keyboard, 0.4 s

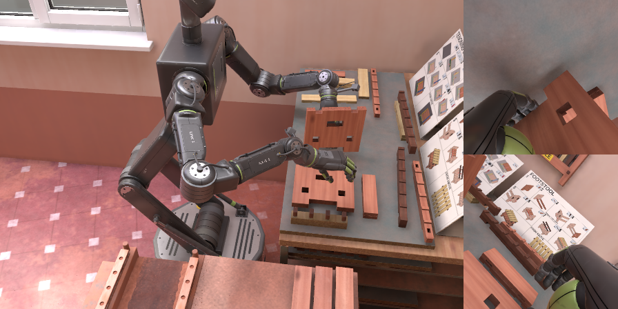R 288 1033 1084, 34 94 4, 93 -34 12, 37, tips 15 21 124, 21 73 126, 4 72 125, -12 73 121, -28 75 109. L 324 1071 1342, -4 0 -100, 1 -100 0, 91, tips 16 5 125, 21 -101 125, 3 -101 125, -13 -101 122, -28 -95 107. Base. Camera 1972, -3 65 76, 100 4 0

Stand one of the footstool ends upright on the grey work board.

L> f18 k1 e2 x15
